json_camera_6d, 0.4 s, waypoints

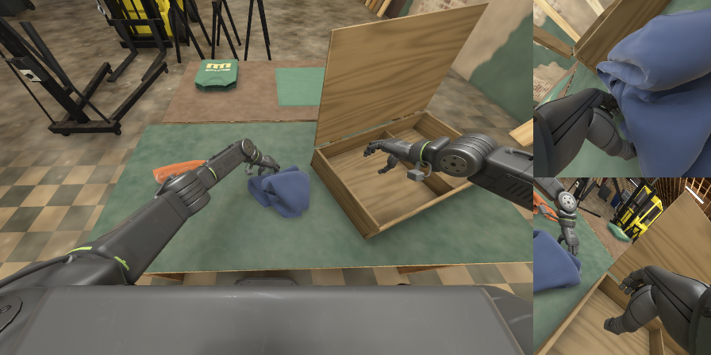R 330 -47 545, -7 42 91, -41 -84 36, 52, tips 13 7 105, 18 72 105, 3 72 105, -11 72 102, -23 75 92. L 7 -15 805, 0 56 83, -97 19 -13, 60, tips 12 -3 104, 17 -76 105, 3 -75 105, -10 -76 102, -23 -77 91. Base. Head 0 56. Camera 679, 0 -56 -83
{"right": {"position": [0.330, -0.047, 0.545], "rotation": [-0.907, 0.351, -0.231, -0.415, -0.838, 0.355], "gripper": 0.052, "thumb": [0.013, 0.007, 0.105], "index": [0.018, 0.072, 0.105], "middle": [0.003, 0.072, 0.105], "ring": [-0.011, 0.072, 0.102], "little": [-0.023, 0.075, 0.092]}, "left": {"position": [0.007, -0.015, 0.805], "rotation": [0.233, 0.807, -0.543, -0.973, 0.193, -0.130], "gripper": 0.060, "thumb": [0.012, -0.003, 0.104], "index": [0.017, -0.076, 0.105], "middle": [0.003, -0.075, 0.105], "ring": [-0.010, -0.076, 0.102], "little": [-0.023, -0.077, 0.091]}, "base": [0.000, 0.000, 0.000], "head": [-0.001, 0.977]}

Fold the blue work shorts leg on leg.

{"right": {"position": [0.331, -0.047, 0.545], "rotation": [-0.907, 0.351, -0.231, -0.415, -0.837, 0.356], "gripper": 0.052, "thumb": [0.013, 0.007, 0.105], "index": [0.018, 0.072, 0.105], "middle": [0.003, 0.072, 0.105], "ring": [-0.011, 0.072, 0.102], "little": [-0.023, 0.075, 0.092]}, "left": {"position": [0.008, -0.011, 0.810], "rotation": [0.233, 0.806, -0.543, -0.972, 0.194, -0.130], "gripper": 0.060, "thumb": [0.013, -0.003, 0.104], "index": [0.017, -0.076, 0.105], "middle": [0.003, -0.075, 0.105], "ring": [-0.010, -0.076, 0.102], "little": [-0.023, -0.077, 0.091]}, "base": [0.000, 0.000, 0.000], "head": [-0.001, 0.977]}
